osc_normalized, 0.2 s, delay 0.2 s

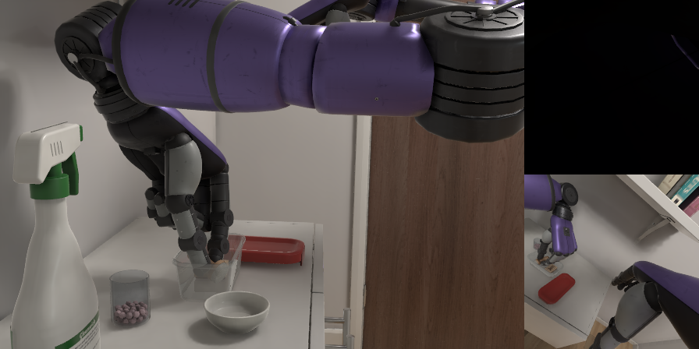R 661 63 279, 0 0 -100, 100 0 0, 168, tips 26 -18 216, 37 182 218, 7 183 219, -22 184 213, -49 181 180. L 811 418 52, -14 25 -96, 34 92 19, 0, tips 38 -66 218, 36 -102 221, 9 -70 112, -16 -58 117, -35 -60 106. Camera 641 1179 312, 10 -98 -17, -99 -11 1

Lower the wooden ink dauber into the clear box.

[0.000, 0.000, 0.000, 0.000, 0.000, 0.000, -1.00, 0.000, 0.000, 0.000, 0.000, 0.000, 0.000, 0.000, 0.000, 0.000, 0.000, 0.000, 0.000, 0.000, 0.000, 0.000, 0.001, 0.000, -0.005, 0.000, 0.000, 0.000, 1.00, 0.000, 0.000, 0.000, 0.000, 0.000, 0.000, 0.000, 0.000, 0.000, 0.000, 0.000, 0.000, 0.000, 0.000, 0.000]
